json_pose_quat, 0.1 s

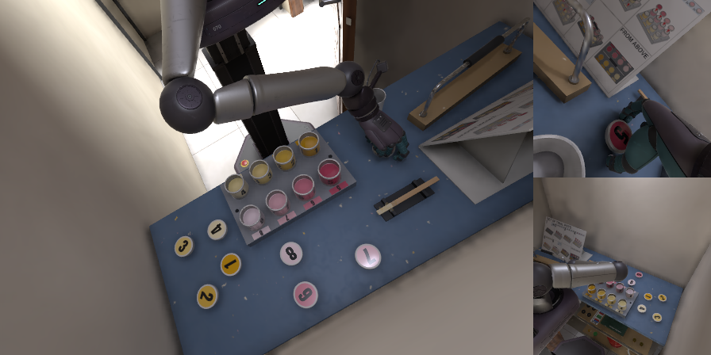R 466 218 16, 1 0 -100, 94 35 1, 68, tips 15 5 124, 24 88 125, 6 89 125, -10 40 66, -21 39 59. Base. Camera 733 -88 697, -47 -2 -88, 43 87 -25
{"arm": {"position": [0.466, 0.218, 0.016], "rotation": [0.002, 0.569, 0.822, 0.002], "gripper": 0.068, "thumb": [0.015, 0.005, 0.124], "index": [0.024, 0.088, 0.125], "middle": [0.006, 0.089, 0.125], "ring": [-0.010, 0.040, 0.066], "little": [-0.021, 0.039, 0.059]}, "base": [0.000, 0.000, 0.000]}

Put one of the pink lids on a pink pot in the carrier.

{"arm": {"gripper": 0.066, "thumb": [0.015, 0.008, 0.124], "index": [0.024, 0.086, 0.125], "middle": [0.006, 0.086, 0.125], "ring": [-0.010, 0.040, 0.065]}}
